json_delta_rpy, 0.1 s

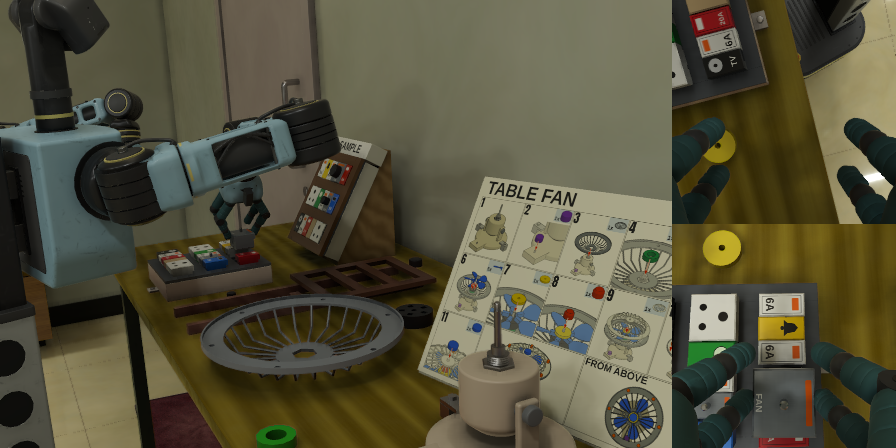R 429 81 109, 12 45 -89, 96 -27 0, 36, tips 19 -26 131, 19 26 131, -19 28 131, -19 -28 131. L 293 287 149, -13 -23 -97, -87 50 0, 78, tips 19 47 131, 19 -47 131, -19 -47 131, -19 47 131. Base. Camera -400 -1302 481, 60 77 -23, 78 -63 -6

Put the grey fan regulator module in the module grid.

{"right": {"middle": {"middle_x": 0.0, "middle_y": -1.0, "middle_z": -1.0}, "ring": {"ring_x": 0.0, "ring_y": 0.0, "ring_z": -1.0}}}
